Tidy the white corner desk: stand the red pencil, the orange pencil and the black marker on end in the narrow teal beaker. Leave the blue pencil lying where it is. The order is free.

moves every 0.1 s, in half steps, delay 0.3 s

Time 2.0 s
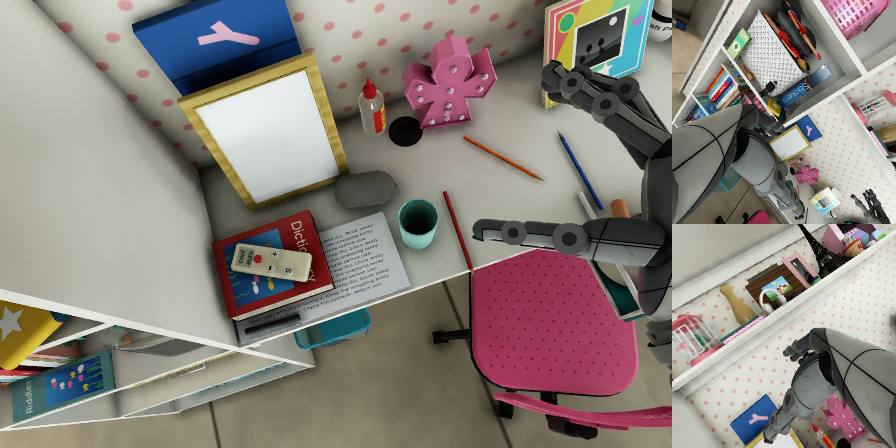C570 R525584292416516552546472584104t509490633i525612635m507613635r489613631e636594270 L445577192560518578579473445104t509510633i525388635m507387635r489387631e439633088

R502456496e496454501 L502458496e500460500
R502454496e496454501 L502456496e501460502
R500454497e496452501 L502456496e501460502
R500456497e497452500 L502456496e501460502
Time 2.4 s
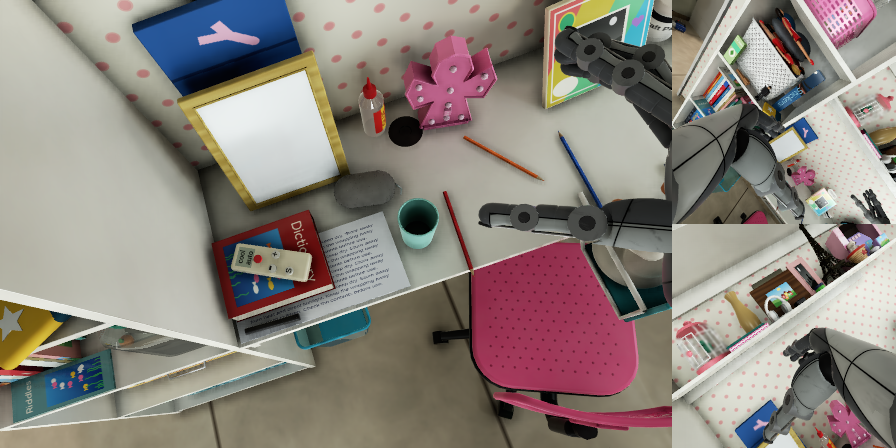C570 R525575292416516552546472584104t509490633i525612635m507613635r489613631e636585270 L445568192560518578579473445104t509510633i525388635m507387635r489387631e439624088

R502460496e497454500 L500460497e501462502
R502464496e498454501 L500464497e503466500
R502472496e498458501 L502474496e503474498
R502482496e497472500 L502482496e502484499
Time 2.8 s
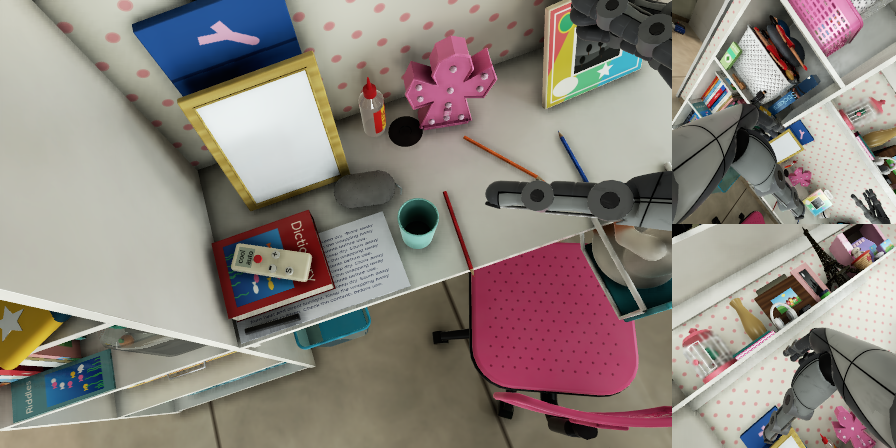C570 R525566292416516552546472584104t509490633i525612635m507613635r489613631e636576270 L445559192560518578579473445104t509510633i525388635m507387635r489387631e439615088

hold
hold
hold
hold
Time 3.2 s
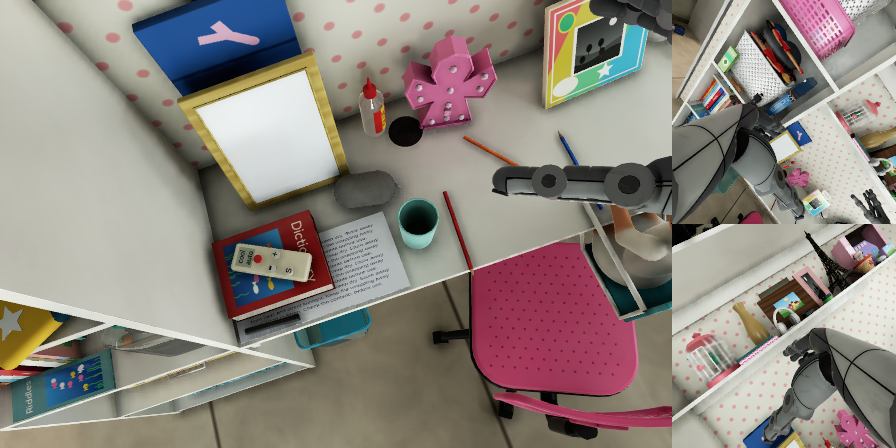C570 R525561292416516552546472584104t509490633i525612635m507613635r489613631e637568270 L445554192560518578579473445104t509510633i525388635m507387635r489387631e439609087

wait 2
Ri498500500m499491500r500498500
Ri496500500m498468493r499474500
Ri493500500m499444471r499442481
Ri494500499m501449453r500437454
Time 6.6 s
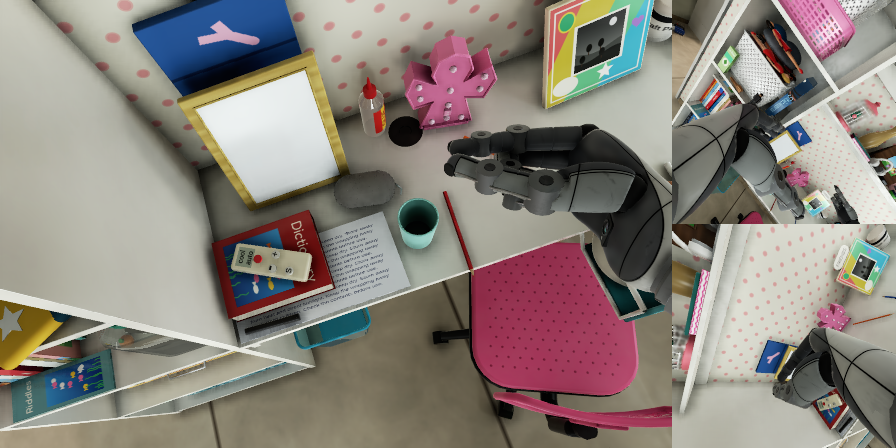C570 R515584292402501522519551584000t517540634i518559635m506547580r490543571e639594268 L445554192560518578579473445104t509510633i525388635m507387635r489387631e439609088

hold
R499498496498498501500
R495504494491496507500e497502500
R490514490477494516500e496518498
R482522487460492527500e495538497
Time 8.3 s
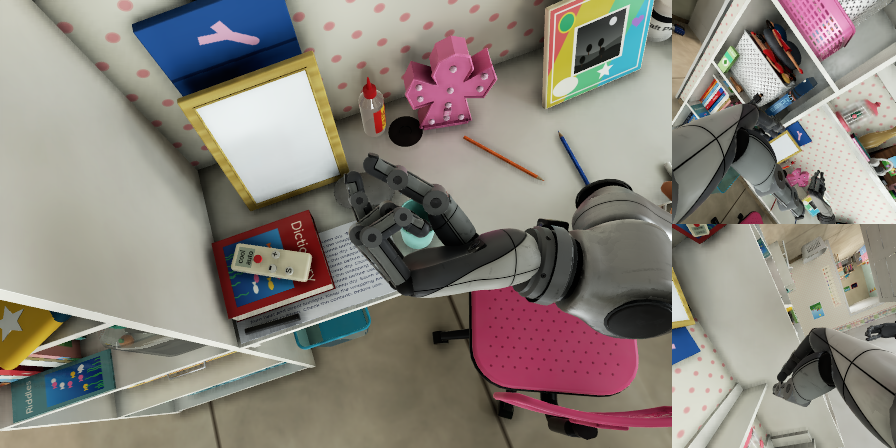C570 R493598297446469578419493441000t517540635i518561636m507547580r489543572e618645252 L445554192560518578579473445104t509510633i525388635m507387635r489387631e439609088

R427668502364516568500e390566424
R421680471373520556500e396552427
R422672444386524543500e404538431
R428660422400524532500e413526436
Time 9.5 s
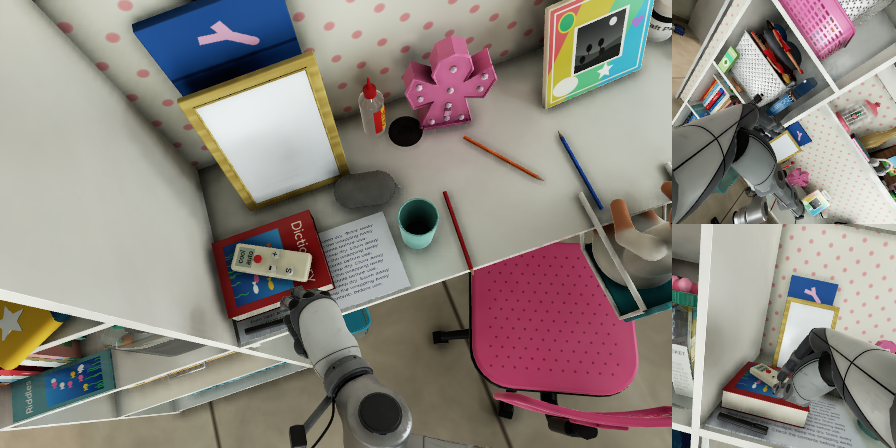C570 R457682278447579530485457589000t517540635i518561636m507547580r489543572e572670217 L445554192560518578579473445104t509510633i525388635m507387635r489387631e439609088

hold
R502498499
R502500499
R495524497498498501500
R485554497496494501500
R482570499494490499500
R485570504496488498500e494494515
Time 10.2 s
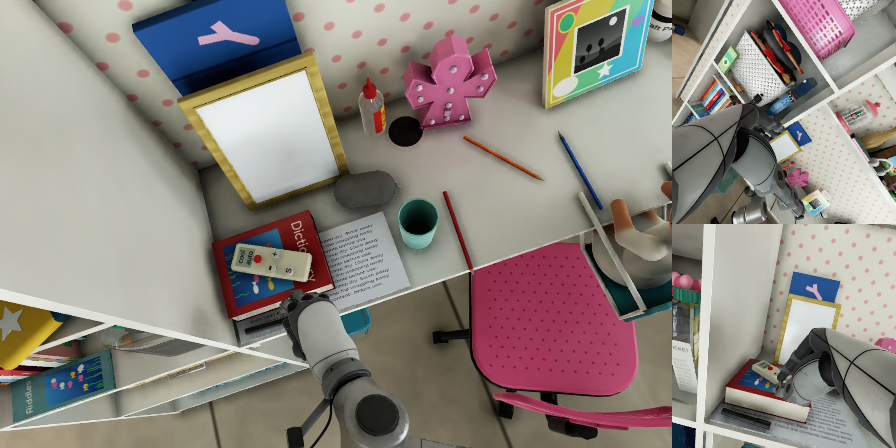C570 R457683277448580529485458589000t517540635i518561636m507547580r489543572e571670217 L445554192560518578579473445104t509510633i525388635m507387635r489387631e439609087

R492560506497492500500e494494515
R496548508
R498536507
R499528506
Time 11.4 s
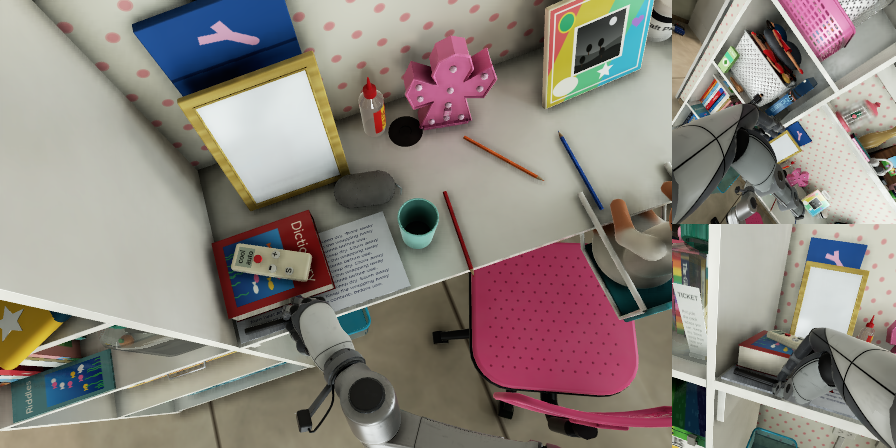C570 R452708279446581522478461589000t517540635i518561636m507547580r489543572e567669217 L445554192560518578579473445104t509510633i525388635m507387635r489387631e439609087

R502500503
Ri499500499
hold
hold
hold
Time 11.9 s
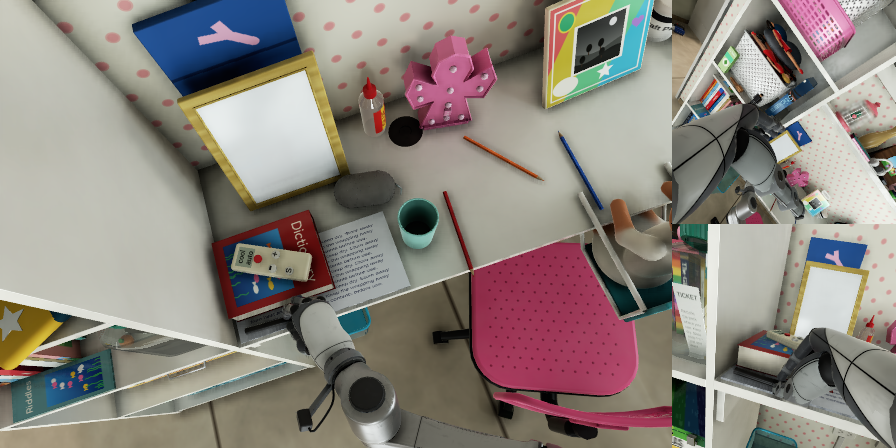C570 R452708279446581522478461589000t517540635i518561636m507547580r489543572e567669218 L445554192560518578579473445104t509510633i525388635m507387635r489387631e439609087

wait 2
R507500502
R515502506t500501499
R527502509i499500501
R537500511i499500501
R544500513t500505499i500497499m500500499r500500499
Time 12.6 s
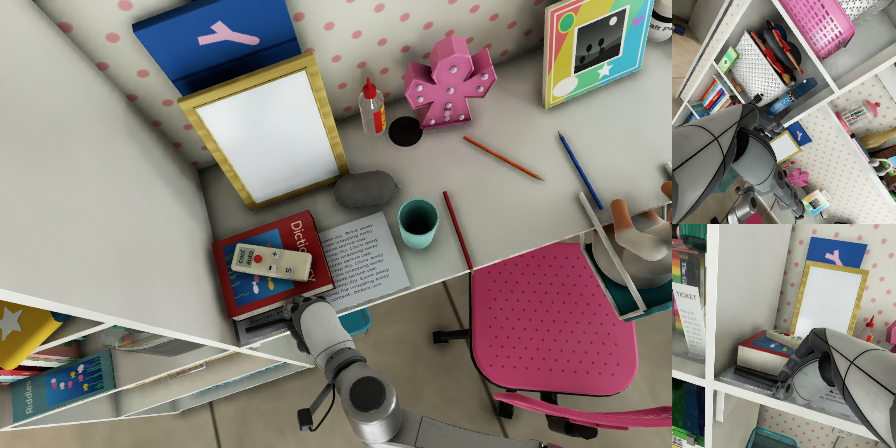C570 R452708280446581522478461589000t517539635i517561635m507547580r489543572e568669218 L445554192560518578579473445104t509510633i525388635m507387635r489387631e439609088

R549502517t500501500i500499499m500500499r500500499
R551502516m501500500r499500500
R551500516m500500501r500500501e543500512
R552500517500498500500t500499501e545498518
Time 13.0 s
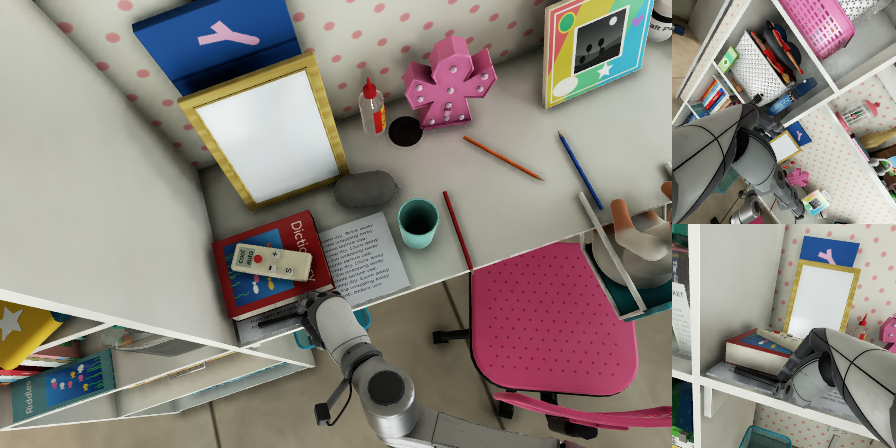C570 R459708282446581522478461589000t517540634i517561636m507547580r489543571e574670218 L445554192560518578579473445104t509510633i525388635m507387635r489387631e439609087

R549500517500494500500e545496518
R547500524500492500500i500499500e543492522
R542502530500492500500t500498500e537488527
R535502528500492500500
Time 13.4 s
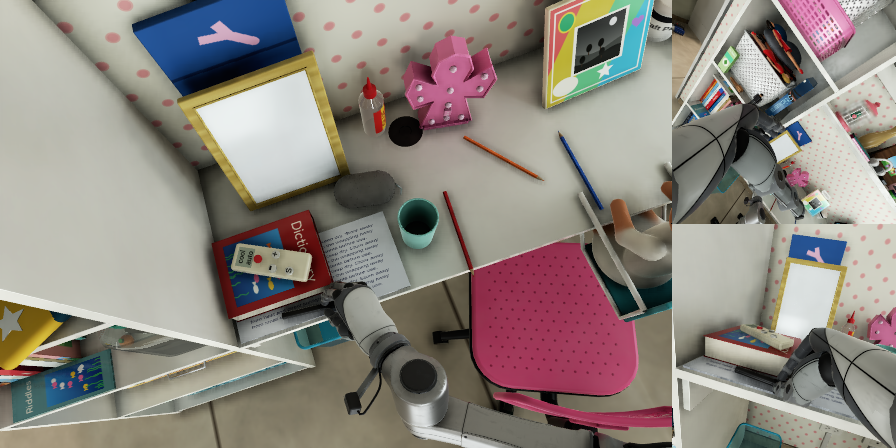C570 R471708286446581521477461589000t517541634i517562635m507547581r489543572e587670221 L445554192560518578579473445104t509510633i525388635m507387635r489387631e439609088

R530502522
R525500516500498500500i500498500
R519500508500498500500
R512496503t500498501
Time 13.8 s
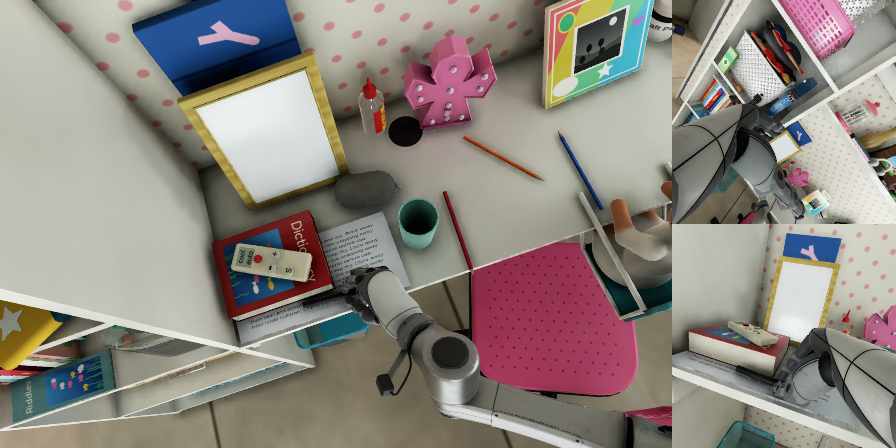C570 R479708291445581518472461588000t517541634i517562636m507547581r489543572e594668225 L445554192560518578579473445104t509510633i525388635m507387635r489387631e439609088

R507488499
R503478500492500499500
R504472502483498501500t500501500
R505474503476498502500i500501500
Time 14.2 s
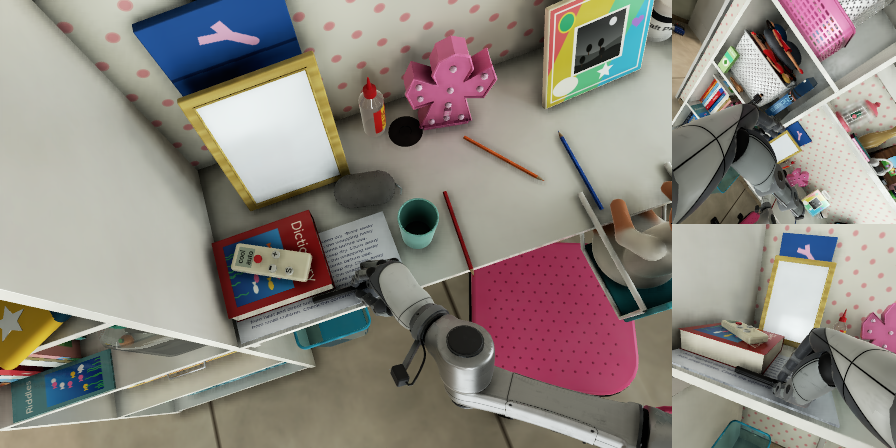C570 R483708293444581518471461587000t517540634i517561636m507547581r489543572e598667227 L445554192560518578579473445104t509510633i525388635m507387635r489387631e439609088

R505478503472498500500
R505480506469498499500
R506482508469498499500e511450571
R507478512470496498500e509446569
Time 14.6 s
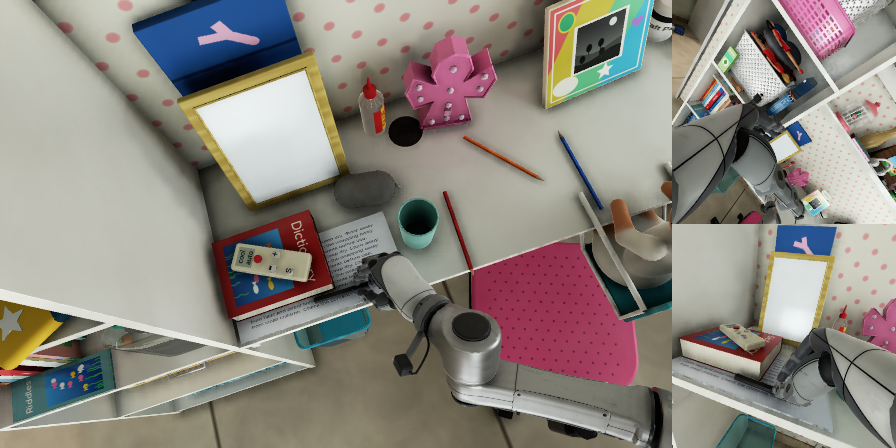C570 R483704293444582508470471591000t517539635i517560636m507547581r489543572e601663234 L445554192560518578579473445104t509510633i525388635m507387635r489387631e439609088

R510476515473496498500e508450558
R509484508484498500500e503468536
R503492500494500499500
hold
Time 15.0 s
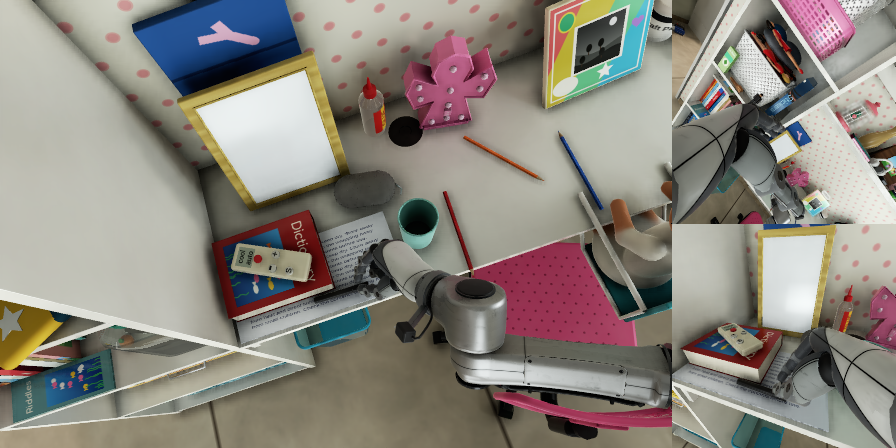C570 R484700295444582488469493595000t517540635i517561636m507547581r489543572e604653248 L445554192560518578579473445104t509510633i525388635m507387635r489387631e439609088

hold
hold
hold
hold
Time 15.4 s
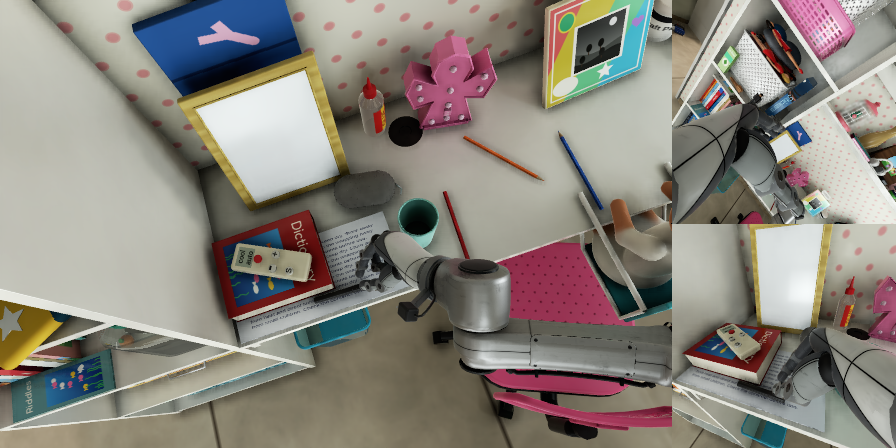C570 R485698295444581481468500595000t517540635i517561636m507547581r489543572e606649252 L445554192560518578579473445104t509510633i525388635m507387635r489387631e439609087

R500496497
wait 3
Rt500499500i500503501
Rt498489502i498515503
Rt495471502i498533502
Rt493458499i499543498
Rt494462496i500535496m500500499
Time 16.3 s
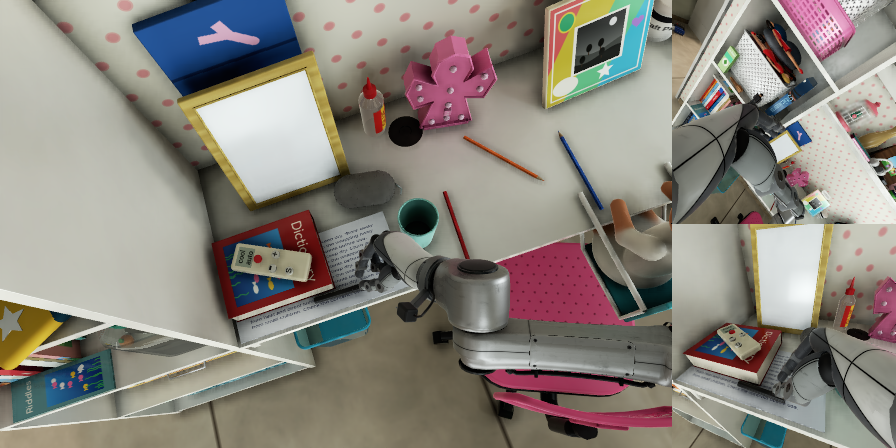C570 R485698295444581481468500595000t517540635i517561636m507547581r489543572e605649252 L445554192560518578579473445104t509510633i525388635m507387635r489387631e439609088

hold
Ri501507498
hold
hold
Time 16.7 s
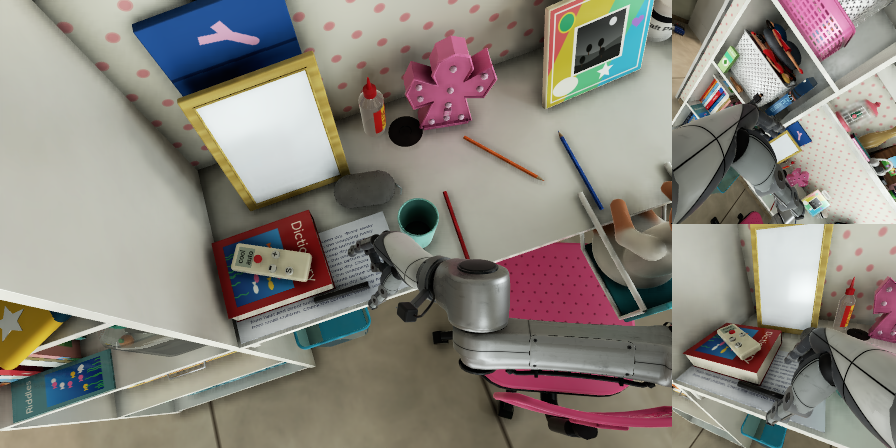C570 R485698295444581481468500595060t510500635i516606636m507547581r489543572e605649252 L445554192560518578579473445104t509510633i525388635m507387635r489387631e439609088

R499500496t501504501i500494501
R495502494500502500500t501508501i499490501
R492504493t502510501i500488501
R493504495500504500500t502511500i500490500
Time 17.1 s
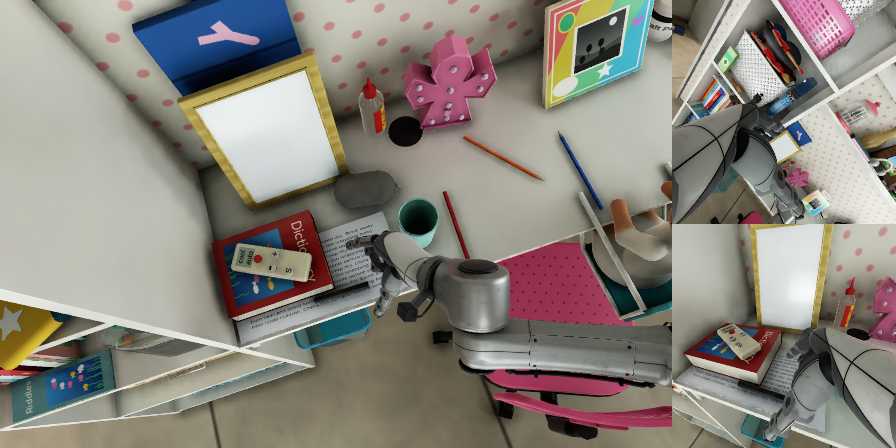C570 R485698295444581481468500595073t509490633i517612634m507547580r489543572e605649252 L445554192560518578579473445104t509510633i525388635m507387635r489387631e439609088

R496504495t502510499i500490498
R496506495t502510496i500490494
R496506495501502502500t502510493i500490491
R498508497500504500500t502510491i500490491
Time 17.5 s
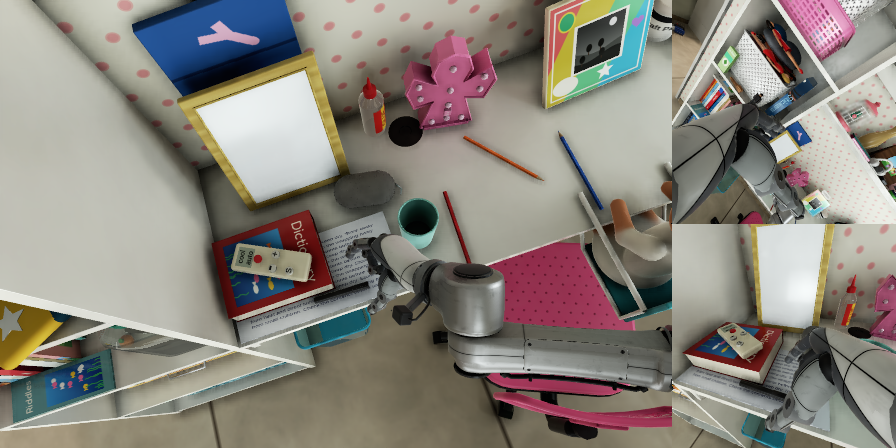C570 R484699295444581482470500595056t510501634i516599635m507547580r489543572e604651251 L445554192560518578579473445104t509510633i525388635m507387635r489387631e439609088

R499508496500504500500t502509492i500491494
R499506496t502509495i501490497
R500508497500502500500t501508498i500497499
R500508497500502500500i500497500
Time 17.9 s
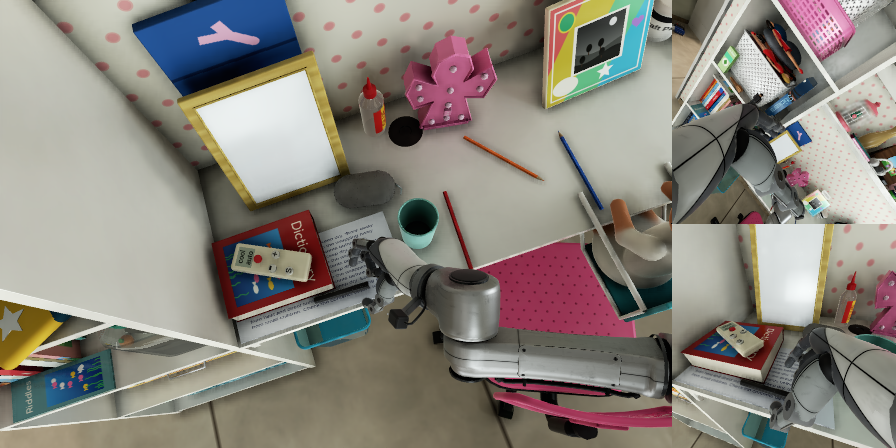C570 R483701294444581483472500596034t513515627i516584626m507547580r489543572e602653249 L445554192560518578579473445104t509510633i525388635m507387635r489387631e439609088

Rt500504500i500497500
Rt498494502i500497499r500500499
Rt500508498i502486496m500500498r500500497
Rt500503499i500499500m500500501r500500499
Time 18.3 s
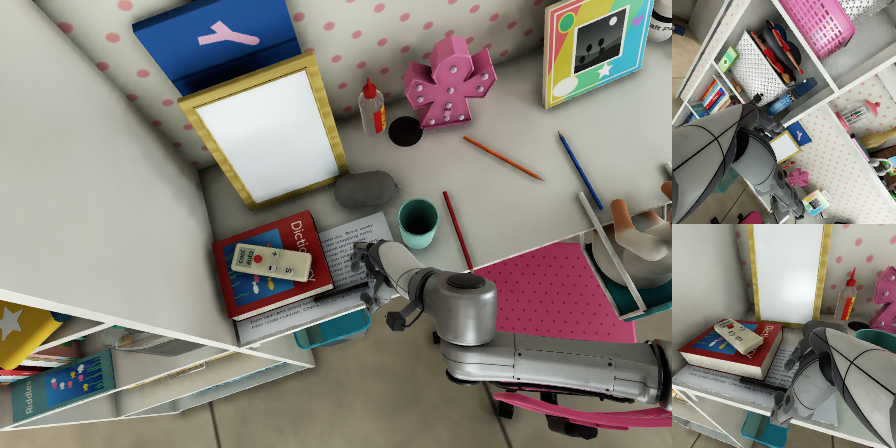C570 R482704294443581484473500596021t515525622i517577623m507547580r489543572e601654247 L445554192560518578579473445104t509510633i525388635m507387635r489387631e439609087

R502500499t501512497i501494499m500500499r500500499
R502514499t500499500i499506502m500500501r500500502
R500528500
R500532500m500500501
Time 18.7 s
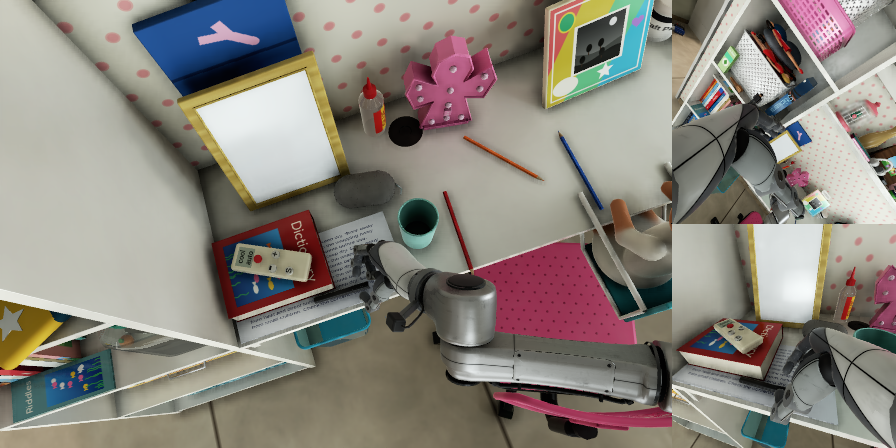C570 R482704294443581484473500596012t516529622i518568621m507547579r489543570e601655247 L445554192560518578579473445104t509510633i525388635m507387635r489387631e439609087

R502526499
R502520496
R503514498
R502506499
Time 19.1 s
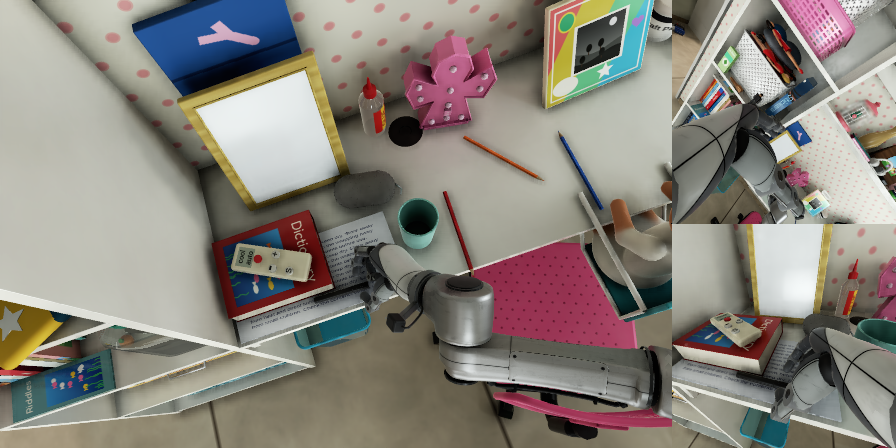C570 R482709294443581484473500596015t516528622i518573623m507547580r489543572e599656245 L445554192560518578579473445104t509510633i525388635m507387635r489387631e439609088

hold
hold
hold
R502502499t500503501i500497501
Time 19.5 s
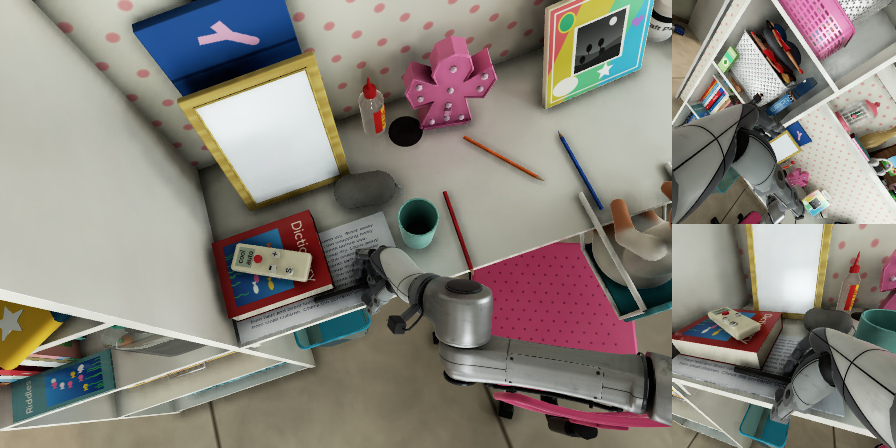C570 R482712294443581484473500596016t516528622i518573623m507547580r489543572e598658243 L445554192560518578579473445104t509510633i525388635m507387635r489387631e439609087

R502500499t500504501i500496501
Ri501495500
Rt501505500i501494500
Rt501505500i501495500
Rt501505500i500495500
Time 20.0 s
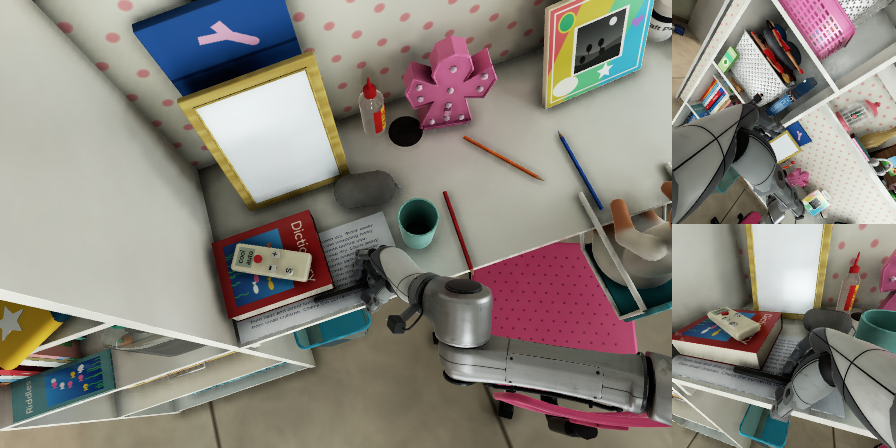C570 R482712294443581484473500596012t516530622i518571624m507547580r489543572e598658243 L445554192560518578579473445104t509510633i525388635m507387635r489387631e439609088

Rt501505500i500495500
Rt501504500i500495500
R502498499t500500501i500499500
R502490496t500504499i501496498m500500499r500500499
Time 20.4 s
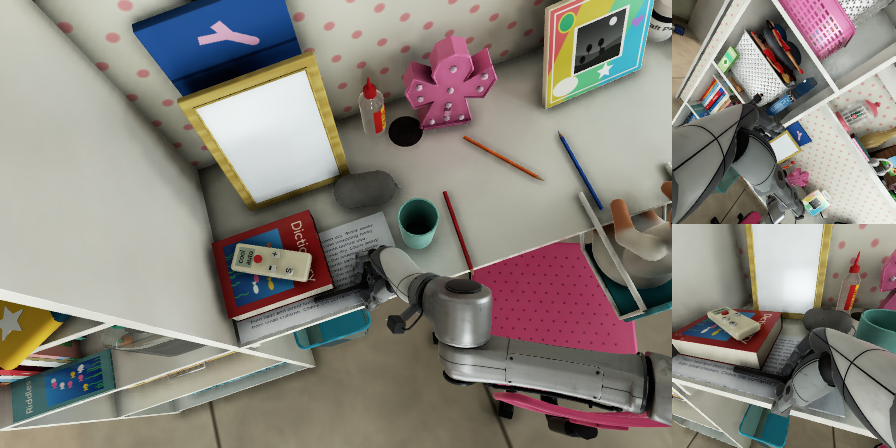C570 R482712294443581484473500596004t517536622i519565624m507547580r489543572e598658243 L445554192560518578579473445104t509510633i525388635m507387635r489387631e439609088

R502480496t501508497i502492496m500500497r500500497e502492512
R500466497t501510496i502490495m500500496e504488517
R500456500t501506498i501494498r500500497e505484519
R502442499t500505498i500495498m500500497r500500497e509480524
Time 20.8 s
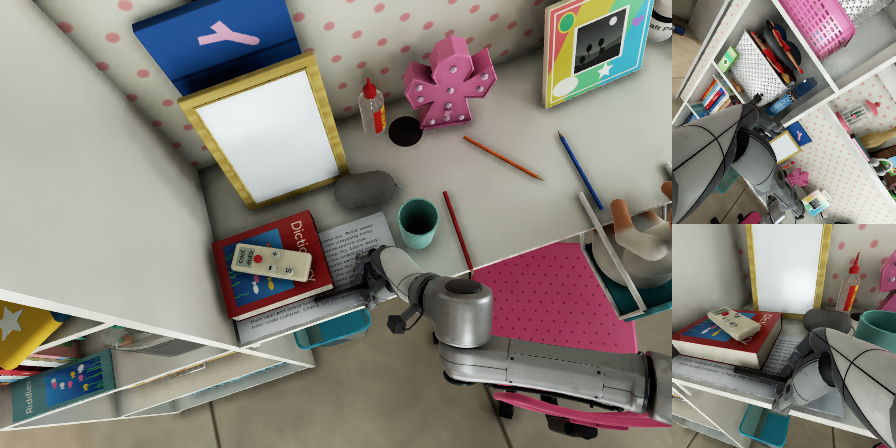C570 R482711294443581484473500596000t518538622i519562623m507547579r489543571e599658243 L445554192560518578579473445104t509510633i525388635m507387635r489387631e439609088

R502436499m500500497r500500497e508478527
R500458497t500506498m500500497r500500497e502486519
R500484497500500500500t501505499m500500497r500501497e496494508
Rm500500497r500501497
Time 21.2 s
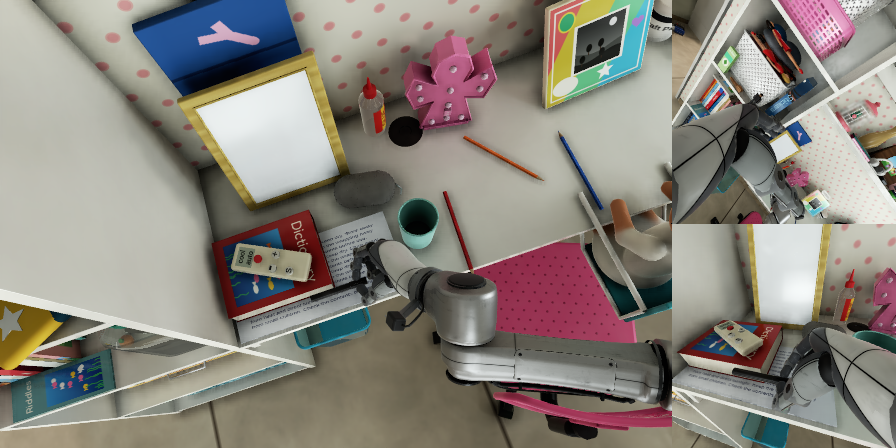C570 R482701294443581484474500596000t518538622i519561623m507547575r489544567e601654247 L445554192560518578579473445104t509510633i525388635m507387635r489387631e439609088

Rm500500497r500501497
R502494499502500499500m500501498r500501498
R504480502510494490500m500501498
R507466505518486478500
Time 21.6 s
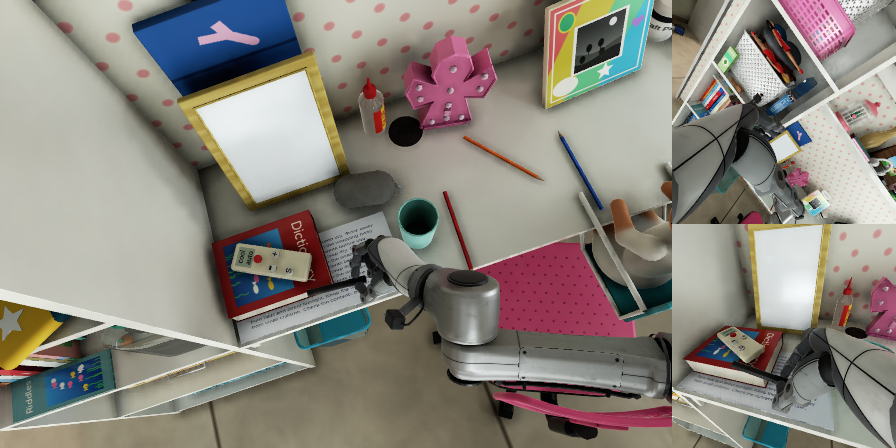C570 R482697294443581484474500596000t518539622i519561623m507547571r489545563e602652249 L445554192560518578579473445104t509510633i525388635m507387635r489387631e439609088

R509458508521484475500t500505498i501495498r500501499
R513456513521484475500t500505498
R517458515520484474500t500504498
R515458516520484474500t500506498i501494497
